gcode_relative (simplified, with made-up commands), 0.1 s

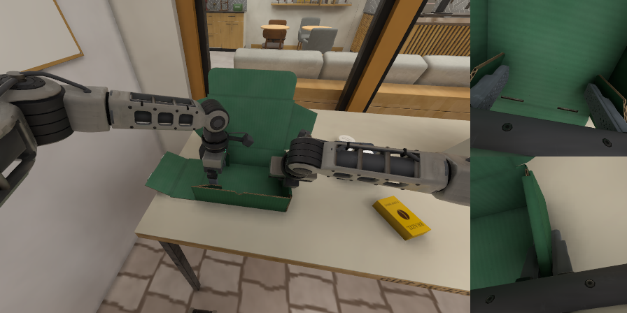R 489 -112 26, 49 -3 -87, -6 -100 0, 9. L 477 88 25, 0 0 -100, -100 5 0, 99. Base. Head 5 43. Camera 121 7 441, 73 6 -68, 9 -100 0

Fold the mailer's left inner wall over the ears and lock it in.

T1 G91 G1 X0.0 Y0.0 Z0.0 A0.0 B0.0 C0.0 S8.6
T2 G91 G1 X1.0 Y20.2 Z7.9 A0.0 B-0.1 C-0.1 S89.2
